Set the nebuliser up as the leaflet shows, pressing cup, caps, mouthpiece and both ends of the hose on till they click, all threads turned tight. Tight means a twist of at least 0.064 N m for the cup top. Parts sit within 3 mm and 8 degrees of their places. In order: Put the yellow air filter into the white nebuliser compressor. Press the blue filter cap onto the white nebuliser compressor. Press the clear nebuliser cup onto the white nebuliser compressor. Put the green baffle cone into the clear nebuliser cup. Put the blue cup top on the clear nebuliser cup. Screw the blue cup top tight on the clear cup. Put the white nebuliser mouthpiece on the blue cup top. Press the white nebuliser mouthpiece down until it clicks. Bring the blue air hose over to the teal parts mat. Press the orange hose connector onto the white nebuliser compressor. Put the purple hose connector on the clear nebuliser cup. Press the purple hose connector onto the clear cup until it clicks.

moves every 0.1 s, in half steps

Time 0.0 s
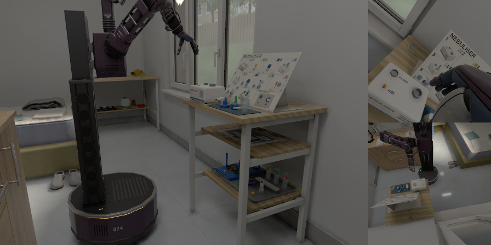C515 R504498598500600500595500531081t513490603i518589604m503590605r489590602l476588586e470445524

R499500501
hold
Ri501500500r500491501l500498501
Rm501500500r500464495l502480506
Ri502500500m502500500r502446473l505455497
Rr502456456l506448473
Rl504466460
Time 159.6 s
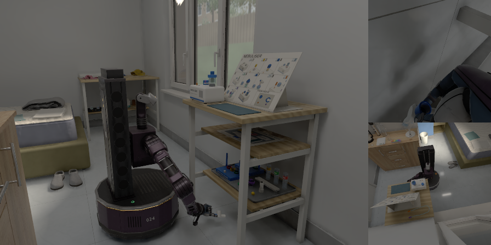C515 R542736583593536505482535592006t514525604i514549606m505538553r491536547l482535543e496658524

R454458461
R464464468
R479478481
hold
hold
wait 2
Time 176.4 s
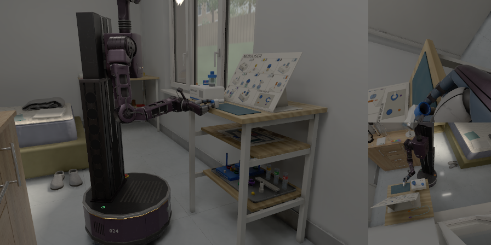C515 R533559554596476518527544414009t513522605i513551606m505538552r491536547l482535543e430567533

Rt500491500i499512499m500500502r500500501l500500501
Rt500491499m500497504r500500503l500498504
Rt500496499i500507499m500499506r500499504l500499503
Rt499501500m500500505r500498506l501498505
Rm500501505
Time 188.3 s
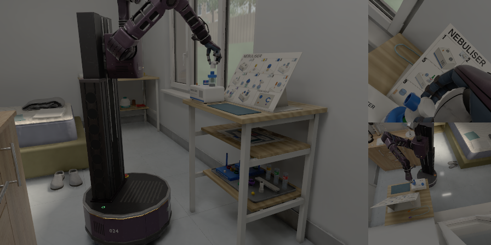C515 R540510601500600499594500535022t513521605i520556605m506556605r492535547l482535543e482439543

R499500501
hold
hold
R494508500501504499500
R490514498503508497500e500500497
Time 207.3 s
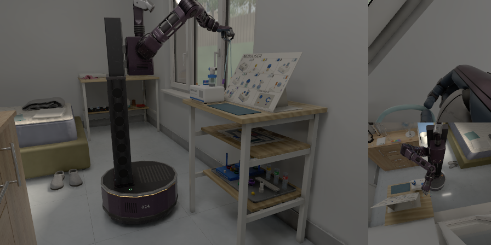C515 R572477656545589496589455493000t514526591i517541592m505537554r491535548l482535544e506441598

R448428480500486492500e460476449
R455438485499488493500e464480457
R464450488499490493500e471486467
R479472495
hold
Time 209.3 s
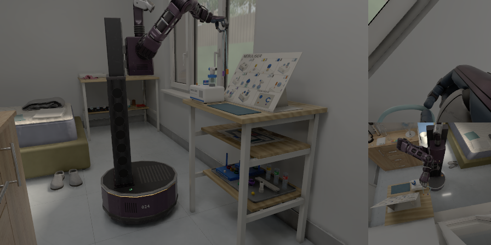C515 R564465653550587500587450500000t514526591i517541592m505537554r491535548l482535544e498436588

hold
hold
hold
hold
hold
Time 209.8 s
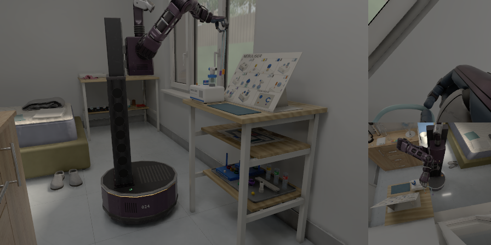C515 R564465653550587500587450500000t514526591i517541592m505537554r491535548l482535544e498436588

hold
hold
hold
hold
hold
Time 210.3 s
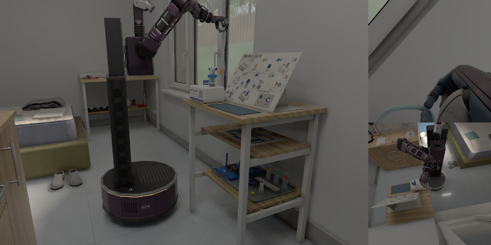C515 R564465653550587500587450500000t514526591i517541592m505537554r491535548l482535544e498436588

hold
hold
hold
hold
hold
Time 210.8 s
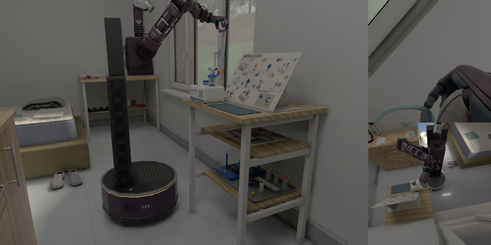C515 R564465653550587500587450500000t514526591i517541592m505537554r491535548l482535544e498436588

hold
hold
hold
hold
hold
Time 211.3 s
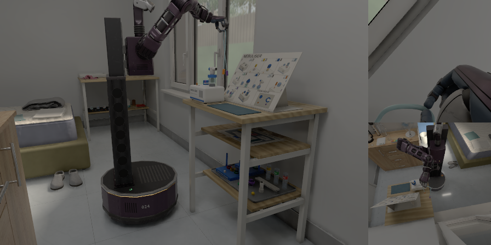C515 R564465653550587500587450500000t514526591i517541592m505537554r491535548l482535544e498436588

hold
hold
hold
hold
hold
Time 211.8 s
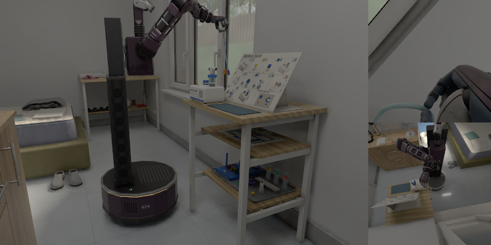C515 R564465653550587500587450500000t514526591i517541592m505537554r491535548l482535544e498436588

B498496496
B494485485
B487471471
B481459458
B476451449
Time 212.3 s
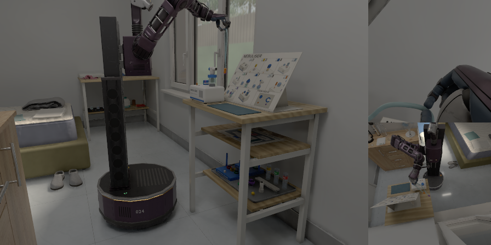C515 R562465625550587495586450492000t514526591i517541592m505537554r491535548l482535544e492436571

B475448445
B475449447
B478455452
B483464462
B489476475
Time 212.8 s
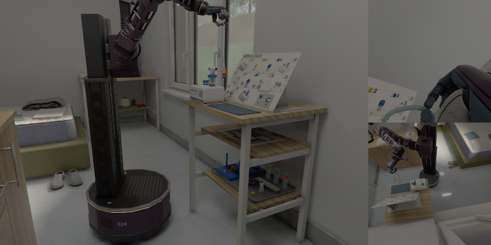C515 R550465573548587487583450477000t514526591i517541592m505537554r491535548l482535544e471436532

B496490489
hold
hold
hold
hold
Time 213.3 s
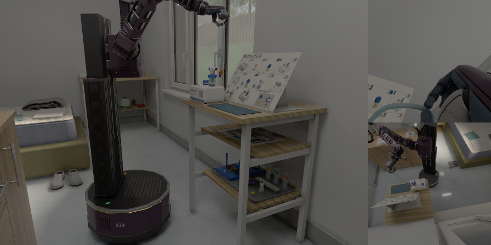C515 R551465573548587486583450476000t514526591i517541592m505537554r491535548l482535544e469436529

hold
hold
hold
hold
hold
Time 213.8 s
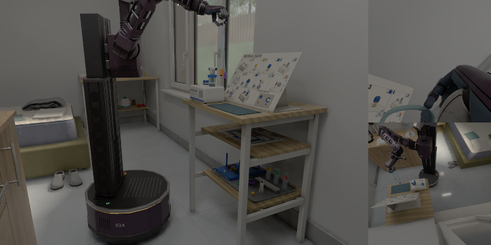C515 R550465572548587486583450476000t514526591i517541592m505537554r491535548l482535544e469436528

hold
hold
hold
hold
hold
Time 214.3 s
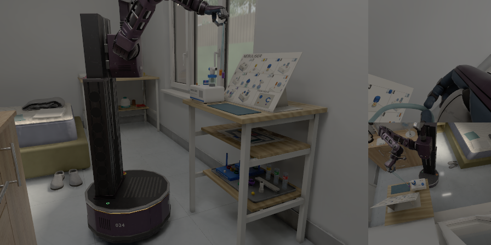C515 R550465572548587486583450476000t514526591i517541592m505537554r491535548l482535544e469436528

hold
hold
hold
hold
hold
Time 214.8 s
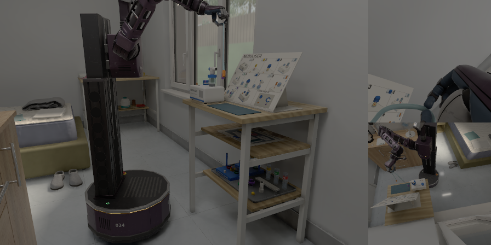C515 R550465572548587486583450476000t514526591i517541592m505537554r491535548l482535544e469436528

hold
hold
hold
hold
hold
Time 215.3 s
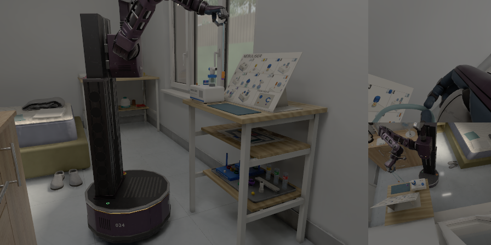C515 R550465572548587486583450476000t514526591i517541592m505537554r491535548l482535544e469436528

hold
hold
hold
hold
hold
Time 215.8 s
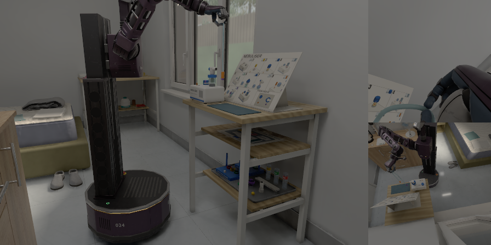C515 R550465572548587486583450476000t514526591i517541592m505537554r491535548l482535544e469436528

hold
hold
hold
hold
hold
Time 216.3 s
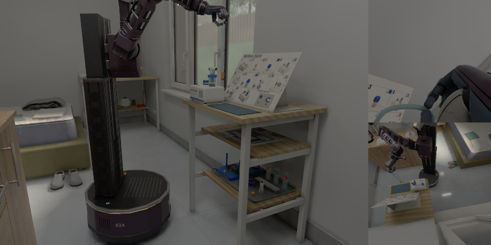C515 R550465572548587486583450476000t514526591i517541592m505537554r491535548l482535544e469436528

hold
hold
hold
hold
hold
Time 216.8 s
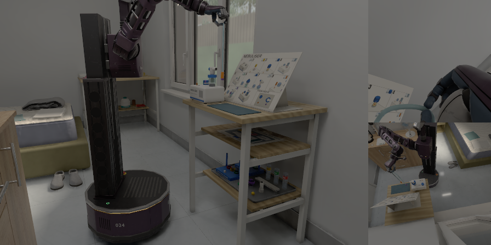C515 R550465572548587486583450476000t514526591i517541592m505537554r491535548l482535544e469436528

R505504490501502501500
R509508478500504503500
R517512462501508504500
R521516455503510506500
R524518450503512509500
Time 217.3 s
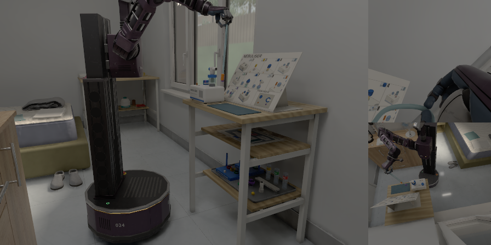C515 R554468564544589485584454471000t514526591i517541592m505537554r491535548l482535544e470439526

R526520446503512509500
R526520443501512507500e503514486
R526520440503512506500
R526518443503512506500
R526520443504512507500
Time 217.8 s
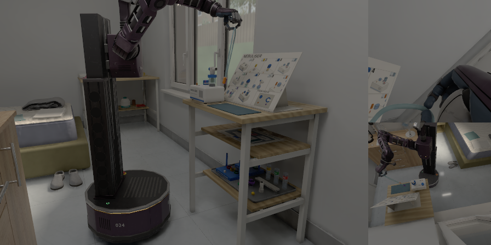C515 R560473550537591483583459462000t514526591i517541592m505537554r491535548l482535544e472443522

R526520443503512509500
R526520443503512509500
R526520443504512507500e513516496
R526520443504512507500e511514497
R526518443503512506500
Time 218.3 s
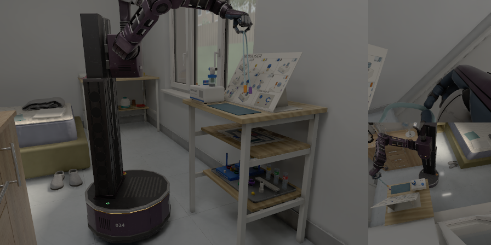C515 R567478535528594483581467452000t514526591i517541592m505537554r491535548l482535544e475448521

R526518443503512506500
R524520444504512504500
R521522450504510504500
R517526459504508504500e520532495
R511528473501506504500
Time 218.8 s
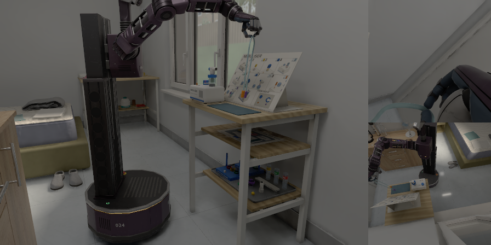C515 R573484521522596485578473444000t514526591i517541592m505537554r491535548l482535544e480454520

R505534487
R500536500500502500500
R496534507
R493526510
R490520512
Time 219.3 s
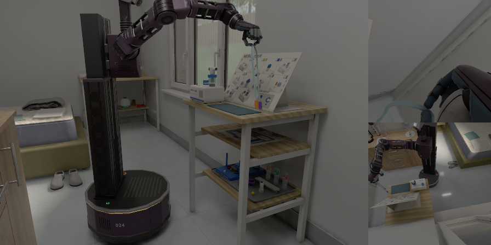C515 R574493520521597485577474442000t514526591i517541592m505537554r491535548l482535544e481458519

R490518515501500501500
R490516518
R490514518501500501500
R488514519
R488514517501500501500
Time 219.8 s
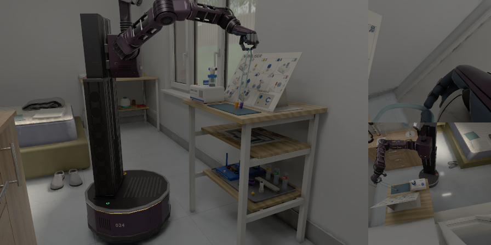C515 R571498524520597485577476442000t514526591i517541592m505537554r491535548l482535544e481459518

R488514517
R490514518501500501500
R490514518
R488516519500500503500
R488516517500498503500
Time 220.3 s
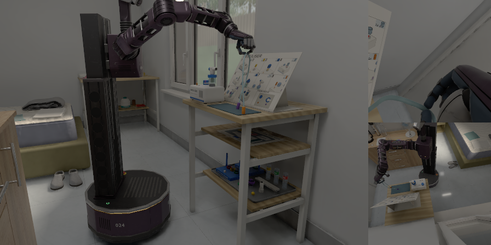C515 R569502528518597486578477442000t514526591i517541592m505537554r491535548l482535544e481459517

R487516518501498501500
R485520519503496503500e497498497
R482524525503494503500
R479530531503492503500
R474538533504490504500
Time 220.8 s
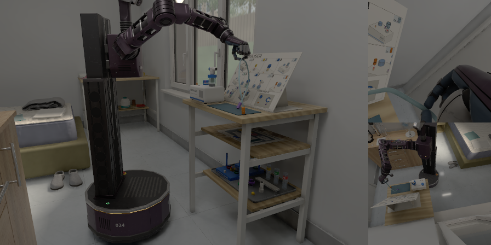C515 R564509534516598489581480445000t514526591i517541592m505537554r491535548l482535544e480460516

R471544536503488506500
R469546540503486506500
R469548540503486506500
R469548537503486506500
R469550537504488507500e502512496
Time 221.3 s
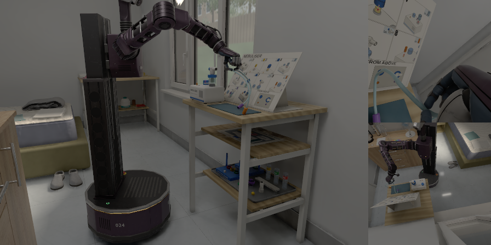C515 R558520542513599493587485454000t514526591i517541592m505537554r491535548l482535544e480463514

R469552537504488507500
R471552536503490506500e507528493
R472552535503490506500e509536492
R471552533503492506500
R471552533504492504500
